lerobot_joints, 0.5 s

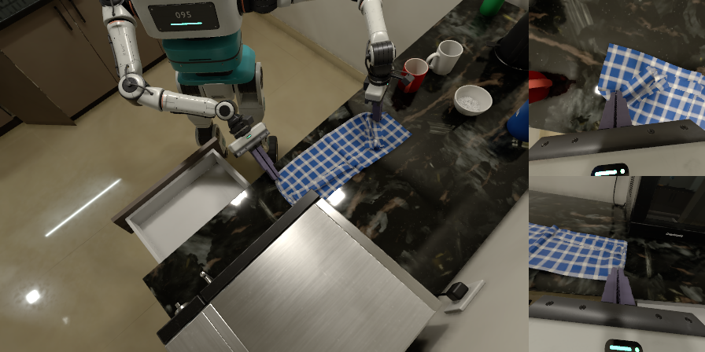R joints 70 -10 -94 71 -158 46 63, 548 271 934, 62 56 -55, 67 -74 0, 3. L joints 103 103 -105 100 -102 82 62, 326 621 943, 10 15 -98, 90 -43 2, 2. Torso joints 399. Camera 1028 339 1900, -44 -9 -89, -4 100 -9
{"right_j1.pos": 69.7, "right_j2.pos": -10.2, "right_j3.pos": -93.9, "right_j4.pos": 70.8, "right_j5.pos": -157.5, "right_j6.pos": 45.9, "right_j7.pos": 63.3, "right_grip.pos": 2, "left_j1.pos": 103.4, "left_j2.pos": 103.0, "left_j3.pos": -105.1, "left_j4.pos": 99.7, "left_j5.pos": -101.7, "left_j6.pos": 82.5, "left_j7.pos": 62.3, "left_grip.pos": 2, "t1.pos": 398.8}

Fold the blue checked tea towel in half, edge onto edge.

{"right_j1.pos": 76.5, "right_j2.pos": -8.6, "right_j3.pos": -90.7, "right_j4.pos": 70.8, "right_j5.pos": -147.7, "right_j6.pos": 41.8, "right_j7.pos": 54.9, "right_grip.pos": 0, "left_j1.pos": 109.0, "left_j2.pos": 103.4, "left_j3.pos": -98.5, "left_j4.pos": 95.5, "left_j5.pos": -99.3, "left_j6.pos": 89.1, "left_j7.pos": 74.7, "left_grip.pos": 2, "t1.pos": 398.6}
